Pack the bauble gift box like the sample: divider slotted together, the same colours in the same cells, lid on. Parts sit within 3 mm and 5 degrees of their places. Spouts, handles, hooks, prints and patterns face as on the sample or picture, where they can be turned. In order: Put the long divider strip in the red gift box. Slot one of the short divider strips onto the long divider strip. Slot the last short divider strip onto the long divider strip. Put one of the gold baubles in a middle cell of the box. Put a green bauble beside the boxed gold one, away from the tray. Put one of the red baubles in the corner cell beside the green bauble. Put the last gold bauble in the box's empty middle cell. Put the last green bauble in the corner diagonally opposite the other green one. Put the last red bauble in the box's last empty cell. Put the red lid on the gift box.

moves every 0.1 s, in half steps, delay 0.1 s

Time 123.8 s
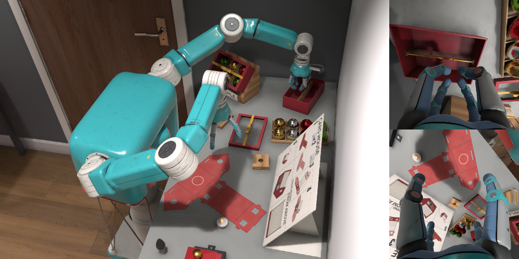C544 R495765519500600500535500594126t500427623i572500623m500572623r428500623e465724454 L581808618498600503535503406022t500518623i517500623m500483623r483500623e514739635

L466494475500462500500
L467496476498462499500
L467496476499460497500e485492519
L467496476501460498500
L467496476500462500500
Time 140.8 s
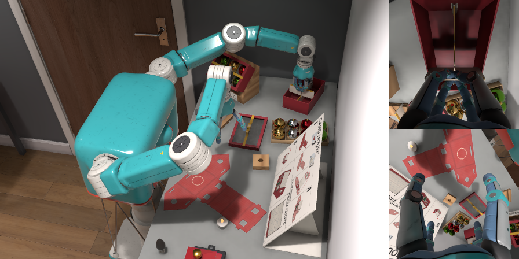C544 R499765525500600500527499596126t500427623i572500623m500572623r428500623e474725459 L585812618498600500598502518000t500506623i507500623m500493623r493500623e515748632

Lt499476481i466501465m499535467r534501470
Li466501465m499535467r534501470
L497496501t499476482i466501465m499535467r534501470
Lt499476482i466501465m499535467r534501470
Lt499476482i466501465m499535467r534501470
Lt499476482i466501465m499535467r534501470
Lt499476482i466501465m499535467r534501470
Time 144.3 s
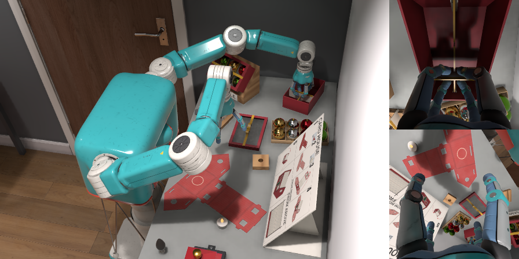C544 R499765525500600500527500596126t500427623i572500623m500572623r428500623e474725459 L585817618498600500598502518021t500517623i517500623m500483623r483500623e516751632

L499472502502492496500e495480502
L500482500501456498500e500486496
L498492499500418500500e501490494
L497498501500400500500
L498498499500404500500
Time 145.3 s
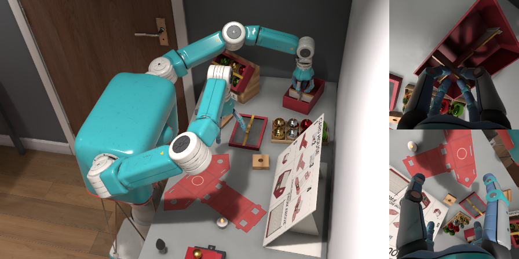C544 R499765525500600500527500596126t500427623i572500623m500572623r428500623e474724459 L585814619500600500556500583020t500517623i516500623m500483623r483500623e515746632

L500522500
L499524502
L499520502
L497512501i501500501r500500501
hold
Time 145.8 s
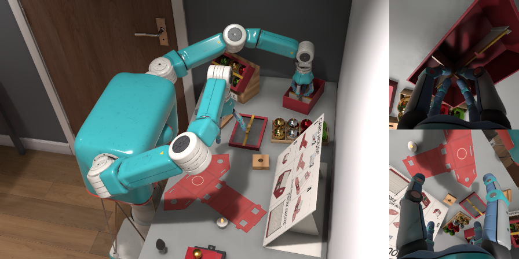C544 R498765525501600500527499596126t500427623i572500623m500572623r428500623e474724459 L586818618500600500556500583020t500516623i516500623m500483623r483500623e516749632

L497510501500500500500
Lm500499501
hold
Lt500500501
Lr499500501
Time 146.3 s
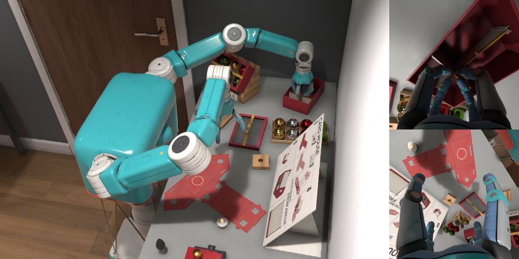C544 R498765525501600500527499596126t500427623i572500623m500572623r428500623e474724459 L586818618501600500556500583019t500517623i517500623m500484623r484500623e515749632

L499500502
L497488501i501500501
L497468501
L493452496
L470450475i499500500
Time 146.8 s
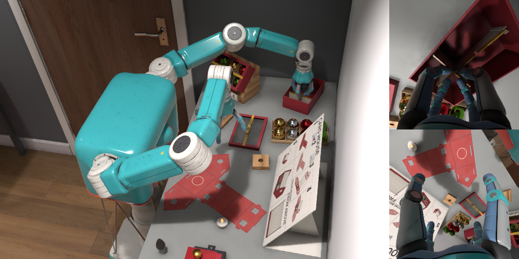C544 R499765525500600500527500596126t500427623i572500623m500572623r428500623e474725459 L586816619500600500556500583020t500517624i517500624m500483623r483500624e515747633

L444460452500496500500t500500499i499500499r500500499
L424472438500492500500
L416486431500488500500e468454526
L415494429497488501500e473460517
L414496428497486501500
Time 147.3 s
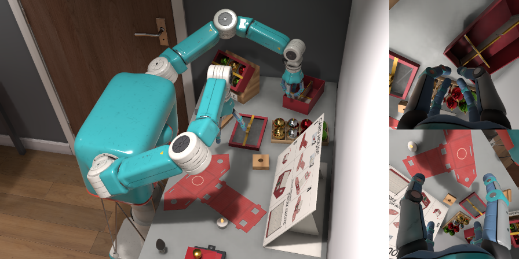C544 R499765525500600500527500596126t500427623i572500623m500572623r428500623e474724459 L570807606501600501551499586020t500517623i516500623m500483623r483500623e508735640

L413496430499486502500
L414496430500486500500
L415496429500486500500
L415496429499488502500
L415496429499488502500
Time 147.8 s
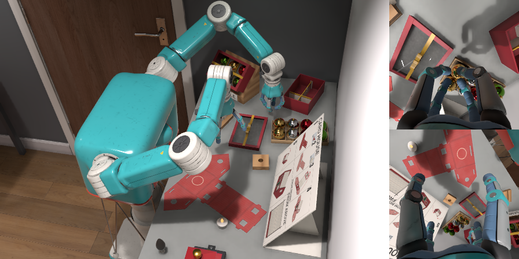C544 R499765525500600500527500596126t500427623i572500623m500572623r428500623e474724459 L547807587501600500540499592020t500517623i516500623m500483623r483500623e503727641

L415496429499486502500e501472467
L419494431499486502500
L424494438500488500500
L439496452500490500500
L460496468498492499500
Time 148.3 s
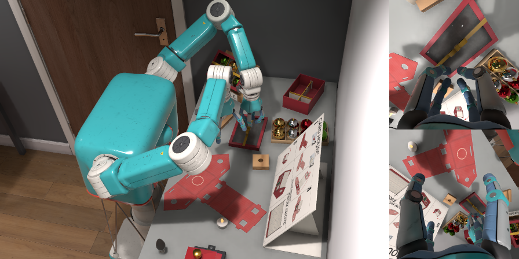C544 R499765525500600500527500596126t500427623i572500623m500572623r428500623e474725459 L525806569500600501529499596020t500517623i516500623m500483623r483500623e504720631

L480498483
L494498495499500502500
hold
hold
B500500501
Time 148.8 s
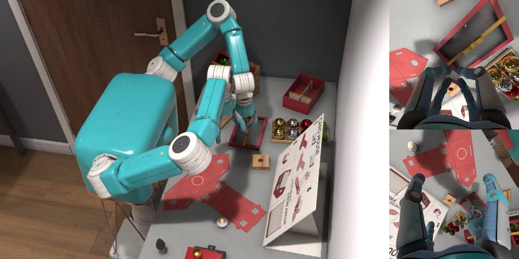C544 R499765525500600500527499596126t500427623i572500623m500572623r428500623e474725459 L519806564500600500525500597020t500517623i516500623m500483623r483500623e505719628

B499500509
B499500524
L496496503 B498500541
B497501553
R499498502 L498498504 B496503562
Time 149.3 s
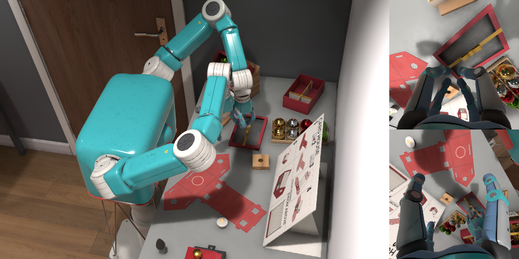C544 R499765530500600500520499598126t500427623i572500623m500572623r428500623e479725462 L517806570500600500519500598020t500517623i516500623m500483623r483500623e498719633

R501498503 B496505567
B497507568
B497509562
B497512552
B498514540
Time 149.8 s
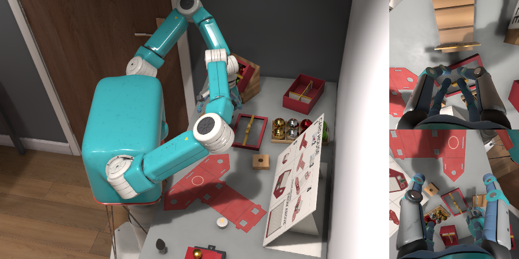C544 R496765550500600500496500600126t500427623i572500623m500572623r428500623e494725480 L504806593500600500495500600020t500517623i516500623m500483623r483500623e469719650

B499515525
L501498498
R498498495 L498496495
hold
R497498501 L497498501
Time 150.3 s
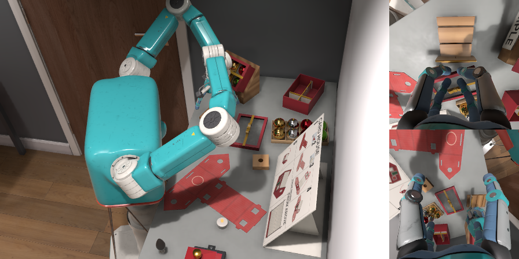C544 R495765553500600501490500600126t500427623i572500623m500572623r428500623e496725483 L500806597500600500489500599020t500517623i516500623m500483623r483500623e463719651

L499498502
hold
hold
hold
L502508501 B500500500
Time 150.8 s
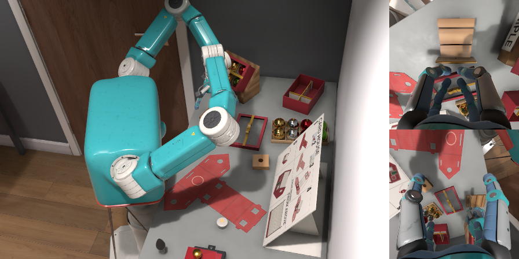C544 R494765554500600501490499600126t500427623i572500623m500572623r428500623e496725483 L500806598500600500489500599020t500517623i516500623m500483623r483500623e463719652

L504518502
L502522505
L508520502500502500500
R504500497 L507512499
hold
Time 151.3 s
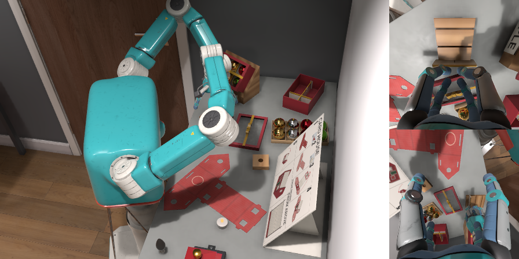C544 R494765554500600501490500599126t500427623i572500623m500572623r428500623e495725483 L501811599500600500489500599020t500517623i516500623m500483623r483500623e464721651

hold
hold
L500498500
hold
L497496501
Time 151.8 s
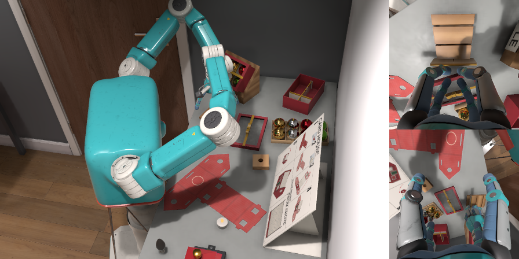C544 R495765554500600501490499600126t500427623i572500623m500572623r428500623e496725483 L502811598500600500490500599020t500517623i516500623m500483623r483500623e466722651

R496496503 L496496503
hold
hold
L493512501500498500500
L489526503
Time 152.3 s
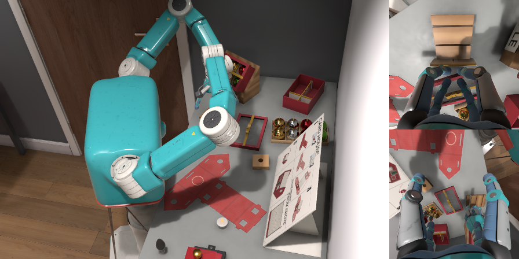C544 R494765554500600501490500600126t500427623i572500623m500572623r428500623e496725483 L501811598500600500490500599020t500517623i516500623m500483623r483500623e465722651

L491532504500498500500
L495532502
L496528500
L497522501
L497512501
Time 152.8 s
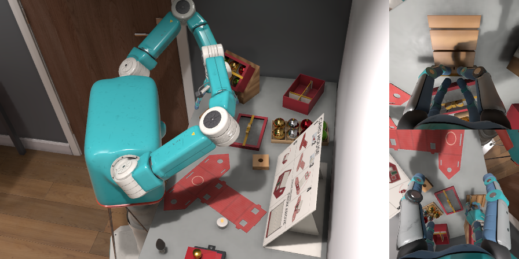C544 R494765554500600501490499600126t500427623i572500623m500572623r428500623e496725483 L500820599500600500488500599020t500517623i516500623m500483623r483500623e468725651

hold
hold
hold
Lt500496500i496500500m500506499r504500500
hold
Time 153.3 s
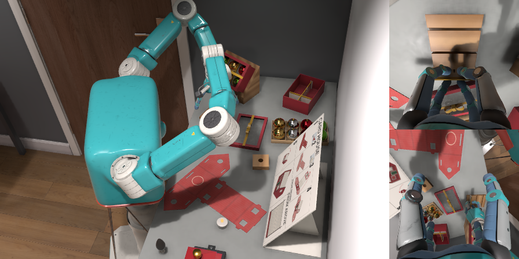C544 R494765554500600501490499600126t500427623i572500623m500572623r428500623e496725483 L500822599500600500488500599020t500517623i516500623m500483623r483500623e469726651

Lt500496500i496500500r504500500
Lt500496500i495500500m500505500r505500500
Lt500496500i495500500m500504500r505500500
Lt500496500i495500500m500504500r505500500
Lt500495500i495500500m500505500r505500500
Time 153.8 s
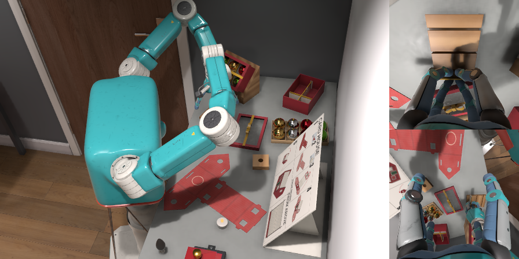C544 R494765554500600501490499600126t500427623i572500623m500572623r428500623e496725483 L500821599500600500488500599008t500511623i511500623m500490623r489500623e469726651

Lt500499499i498500499m500501499r501500499
Lt500490494i484500490m500516490r515500490
Lt500481486i472500478m500528478r528500478
Lt500475480i465500468m500534468r534500469
Lt500477482i467500470m500533470r532500471
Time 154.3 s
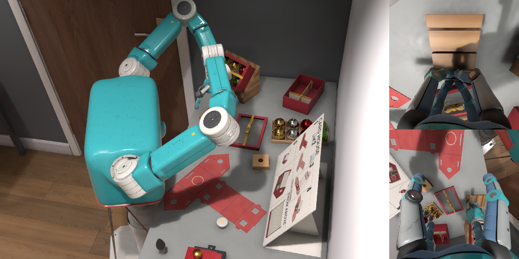C544 R494765554500600501490499600126t500427623i572500623m500572623r428500623e496725483 L500821599500600500488500599002t500508622i508500622m500493622r492500622e469726651

L498492499
L498484499
L498470499r532500472
L497456501
L499436502
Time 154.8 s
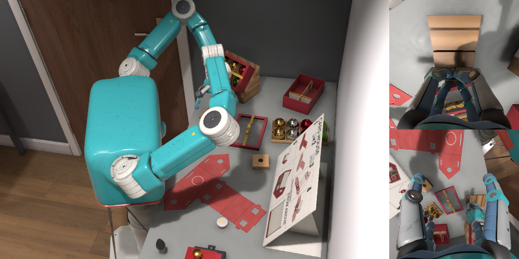C544 R494765554500600501490499600126t500427623i572500623m500572623r428500623e496725483 L500818599500600500488500599000t500507621i507500622m500493622r493500622e468725651

L500414500
L498398499e459460506
L498390499e458460503
L498390499e461466505
L497394501e467472503
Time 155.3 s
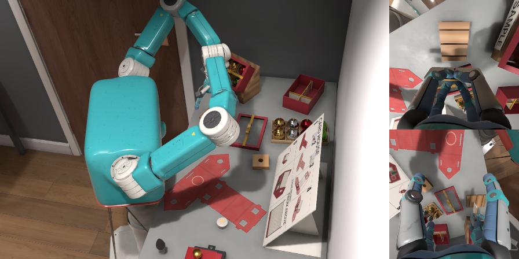C544 R494765554500600501490499600126t500427623i572500623m500572623r428500623e496725483 L500795599500600500488500599000t500507621i507500622m500493622r493500622e458716654

L497412501e476478499
L498434499
L500460500
L500484500
L498494499
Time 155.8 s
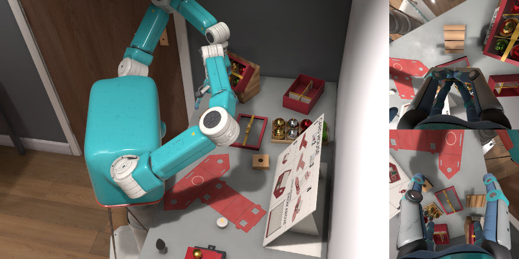C544 R494765554500600501490499600126t500427623i572500623m500572623r428500623e496725483 L500775599500600500488500599000t500507621i507500622m500493622r493500622e452711654

hold
hold
B500500498
B499500490
B499500478
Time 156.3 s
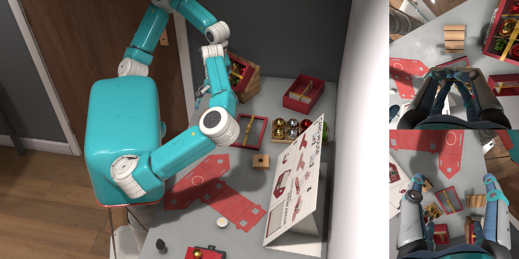C544 R494765554500600501490500600126t500427623i572500623m500572623r428500623e495725482 L500774599500600500489500599000t500507621i507500622m500493622r493500622e453710653

B499500466
R499498497 B498499456
L501498498 B497497448
R501498498 B497496440
L501498498t500479483i467499469m500533469r531499472 B497494433
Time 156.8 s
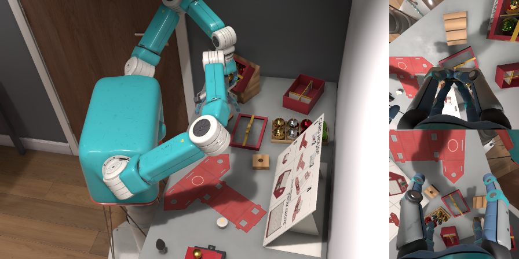C544 R495765542500600500505499600126t500427623i572500623m500572623r428500623e484725470 L507774586500600500504500600000t500507621i507500622m500493622r493500622e470710646

B496492427
B496490422
R498498499 L500498500 B496488419
B496485419
B496483421
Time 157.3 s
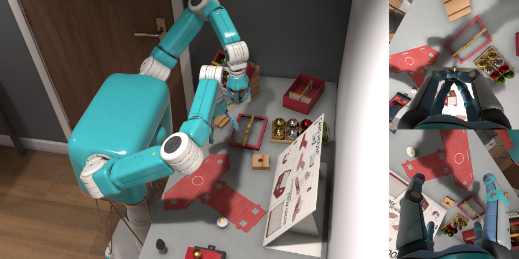C544 R492765523501600500529499596126t500427623i572500623m500572623r428500623e467725457 L515774563500600500527500596000t500507621i507500622m500493622r493500622e492710632

B496480425
R500498500 B496477430
B497475434
B498473440
B500471447
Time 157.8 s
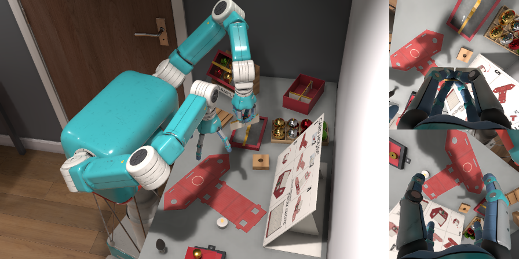C544 R485765505501600500552499585126t500427623i572500623m500572623r428500623e444725448 L517774538500600500550500586000t500507621i507500622m500493622r493500622e512710611

B502470455
Lt500479485i467499469r531499473 B503468471
B504467489
R499496506 L498496508
L495496504
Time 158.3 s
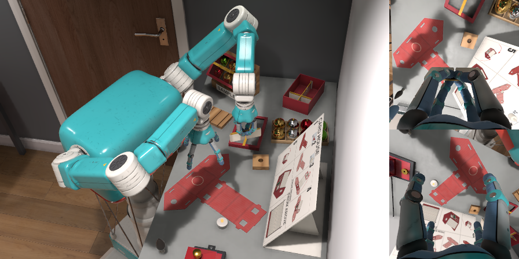C544 R481765496500600500563499577126t500427623i572500623m500572623r428500623e431725445 L517775524500600500562500579000t500507621i507500622m500493622r493500622e521710597

hold
hold
hold
hold
R499498502 Lt500479484i467499469r531499473
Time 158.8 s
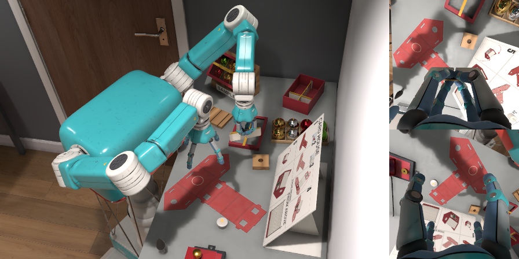C544 R481765497501600500563499578126t500427623i572500623m500572623r428500623e432725445 L516775525500600500561500579000t500507621i507500622m500493622r493500622e520710598

Li467499469r531499473
Li467499468r531499473
Li467499468r531499473 B500500500
L505500512i467499468r531499473
L512504529500504500500i467499469r531499473
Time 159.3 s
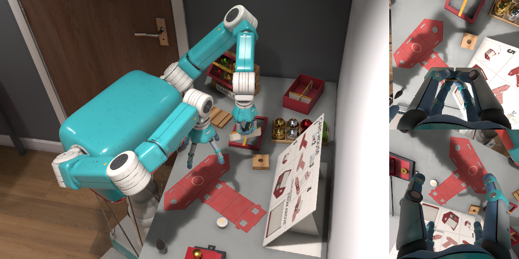C544 R481765497500600500563500578126t500427623i572500623m500572623r428500623e432725446 L516775525500600500561500579000t500507621i507500622m500493622r493500622e520710598

L531510548500504500500i467499468r531499473
R503498504 L546518567500506500500i467499468r531498473
L549520582500508500500i467499468r531498473
R496496503 L552520586500510500500i467499468r531498473
L556522583501510498500i467499468r531498473
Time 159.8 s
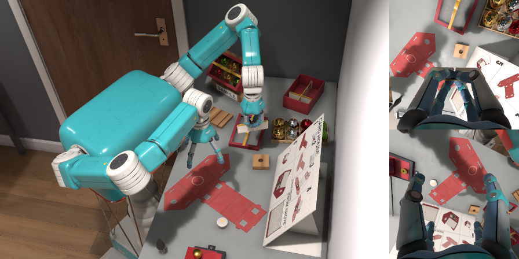C544 R481765497501600500563499578126t500427623i572500623m500572623r428500623e432725446 L526778540499600500565500576000t500507621i507500622m500493622r493500622e522717613

L557522582501510498500i467499468r531498473
L555522585500508500500i467498468r531498473
L556522588500508500500i467498468r531498473
L557522586501510498500i467498468r531498473
L555520585501510498500i467498468m501533468r531498473
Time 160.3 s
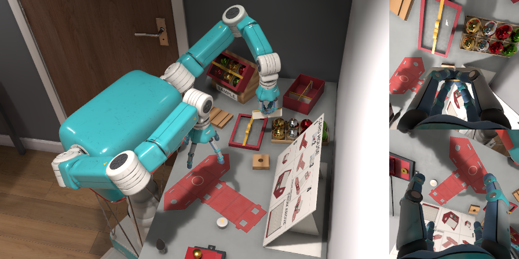C544 R481765497501600500563499578126t500427623i572500623m500572623r428500623e433725445 L544786565500600499572501569000t500507621i507500622m500493622r493500622e518732635

L555520585500508500500i467498468m501533468r531498473
L555522585500508500500i467498468m501533468r531498473
L557522586503510499500i467498468m501533468r531498473
L557522586503510499500i467498468m501533468r531498473
L555520585501510498500i467498468m501533468r531498473
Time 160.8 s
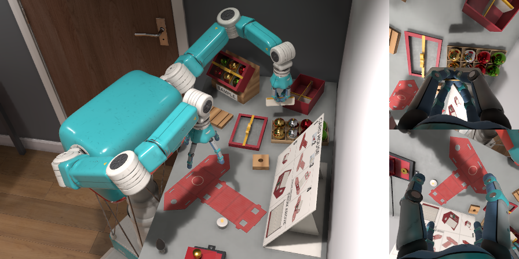C544 R481765497501600500563499578126t500427623i572500623m500572623r428500623e433725445 L558792585499600500577501563000t500507621i507500622m500493622r493500622e513738644

L554520587500510500500i467498468m501533468r531498473
L556522588500510500500i467498468m501533468r531498473
L557522586501508498500i467498468m501533468r531498474
L556520583501508498500i467498468m501533468r531498474
L555520585501510498500i467498468m501533468r531498474
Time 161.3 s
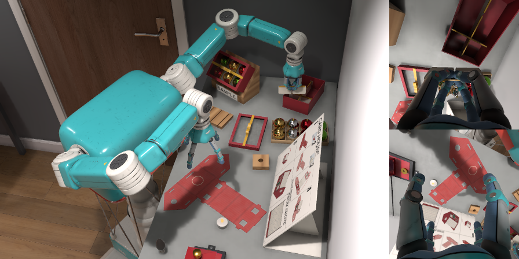C544 R481765497501600500563499578126t500427623i572500623m500572623r428500623e432725445 L574798609499600500582501557000t500507621i507500622m500493622r493500622e511741646

L554518582501510498500i466498468m501533468r531498473
L553518580501510498500i466498468m501533468r531498473
L543514565501508498500i466498468m501533468r531498474
L530510547i467498468m501533468r531498474
L516504529500502500500i467498468m501533468r531498474
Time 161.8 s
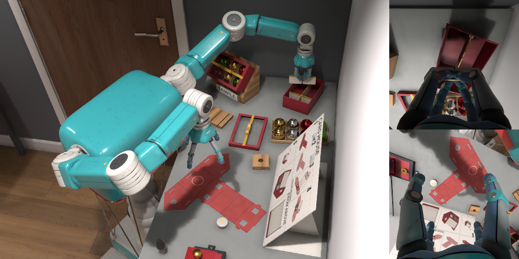C544 R481765497501600500563499578126t500427623i572500623m500572623r428500623e432725445 L589804630500600500587500549000t500507621i507500622m500493622r493500622e517741641

L505500512500502500500i466498468m501533468r531498474
Li466498468m501533468r531498474
Li466498468m501533468r531498474
R497498501 Li466498468m501533468r531498474
Li466498468m501533468r531498474
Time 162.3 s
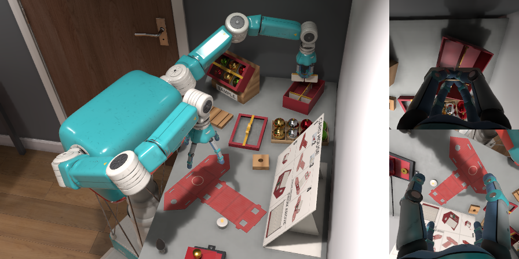C544 R481765497501600500563499578126t500427623i572500623m500572623r428500623e432725445 L591805633500600500588500548000t500507621i507500622m500493622r493500622e519741639

Li466498468m501533468r531498474
Li466498468m501533468r531498474
Li466498468m501533468r531498474
Li466498468m501533468r531498474
Li466498468m501533468r530498474
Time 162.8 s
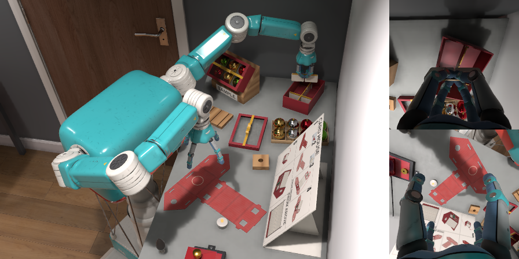C544 R481765497501600500563499578126t500427623i572500623m500572623r428500623e432725445 L591805633500600500588500548000t500507621i507500622m500493622r493500622e519741639

Li466498468m501533468r530498474
Lt500480485i466498468m501533468r530498474
L501496494i466498468m501533468r530498474
L503496481500502500500i466498468m501533468r530498474
L509496482i466498468m501533468r530498474
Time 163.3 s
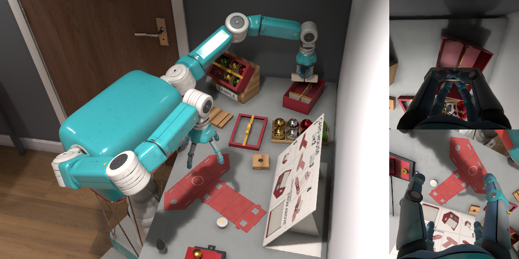C544 R481765497501600500563499578126t500427623i572500623m500572623r428500623e432725445 L591805633500600500588500548000t500507621i507500622m500493622r493500622e519741639

L517496493500502500500i466498468m501533468r530497474
L515496501500502500500i466498468m501533468r530497474
L507496504i466498468m501533468r530497474
Li466498468m501534468r530497474
Li466498468m501534468r530497474
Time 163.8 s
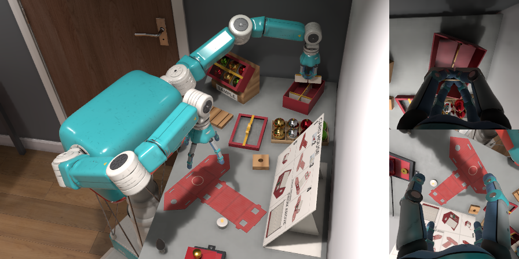C544 R481765497501600500563499578126t500427623i572500623m500572623r428500623e432725445 L594804631500600500588500547000t500507621i507500622m500493622r493500622e522742635

Li466498468m501534468r530497474
Li466498468m501534468r530497474
Li466498467m501534467r530497474
Li466498467m501534467r530497474
Li466498467m501534467r530497474
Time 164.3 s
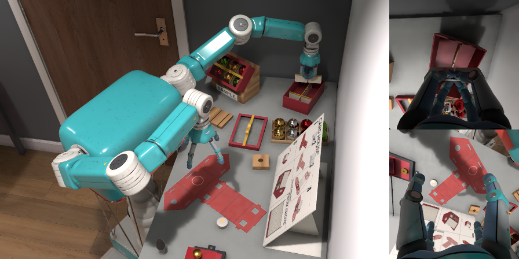C544 R481765497501600500563499578126t500427623i572500623m500572623r428500623e432725445 L594804631500600500588500547000t500507621i507500622m500493622r493500622e522742635

Li466498467m501534467r530497474
Li466498467m501534467r530497474
Li466498467m501534467r530497474
Li466498467m501534467r530497474
L498500499i466498467m501534467r530497474
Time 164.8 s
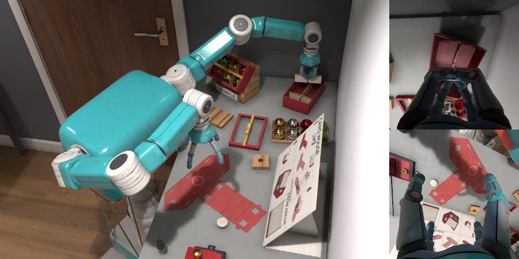C544 R481765497501600500563499578126t500427623i572500623m500572623r428500623e432725445 L594804631500600500588500547000t500507621i507500622m500493622r493500622e522742635

L498504499499500502500i466498467m501534467r530497474
L497508501500500504500i466498467m501534467r530497474
L497512501500502504500i466498467m501534467r530497474e509498487
L498514499i466498467m501534467r530497474e509500491
L500514500i466498467m501534467r530497474e504504497
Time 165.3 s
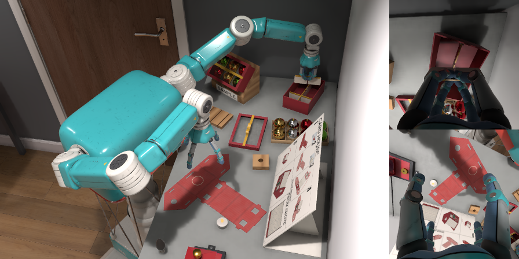C544 R481765497501600500563500578126t500427623i572500623m500572623r428500623e432725445 L594807631497600500589502546000t500507621i507500622m500493622r493500622e523742634

L499514502500510500500i466498467m501534467r530497474e502508501
L500508500500526500500i466498467m501534467r530497474e499508502
L497504501500536500500i466498467m501534467r530497474
L497502501500538500500i466498467m501534467r530497474
L499502502500528500500i466498467m501534467r530497474
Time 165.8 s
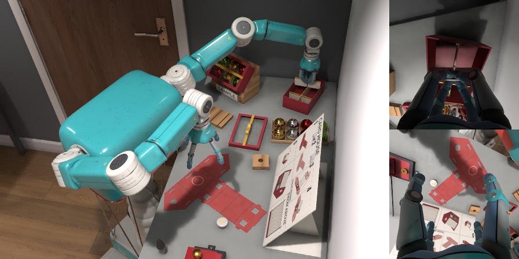C544 R481765497501600500563499578126t500427623i572500623m500572623r428500623e432725445 L594810630497600500595503531000t500507621i507500622m500493622r493500622e523743634

L499504502i466498467m501534467r530497474
L499504502i466497467m501534467r530497474
L499502502500500500500i466497467m501534467r530497474
Li466497467m501534467r530497474
Li466497467m501534467r530497475
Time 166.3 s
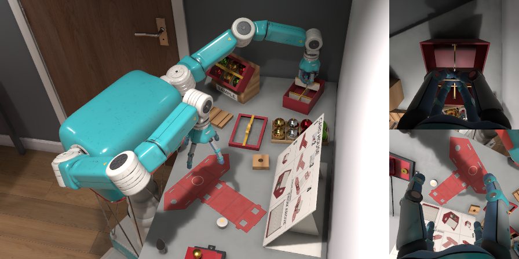C544 R481765497501600500563499578126t500427623i572500623m500572623r428500623e432725445 L594812630497600500598503518000t500507621i507500622m500493622r493500622e524744634

L498496499i466497467m501534467r530497475
Li466497467m501534467r530497475
Lt501480486i466497467m501534467r530497475
Li466497467m501534467r530497475
Li466497467m501534467r530497475
